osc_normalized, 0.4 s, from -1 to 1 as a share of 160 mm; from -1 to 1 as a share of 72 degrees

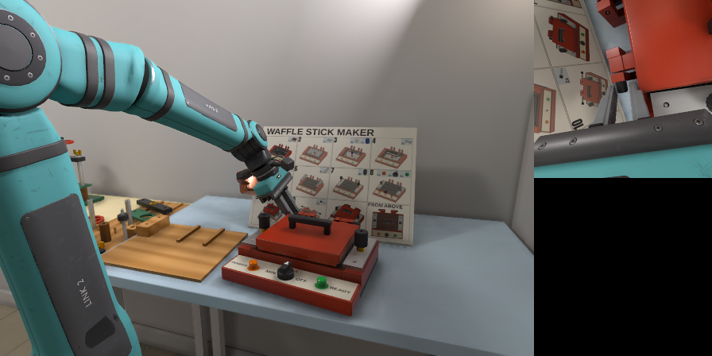R 477 -252 67, 7 -50 -86, -91 32 -26, 20. Camera -349 -310 368, 96 14 -24, 14 -99 -2

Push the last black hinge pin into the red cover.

[-0.120, 0.126, 0.339, 0.095, 0.009, -0.022, 0.64]
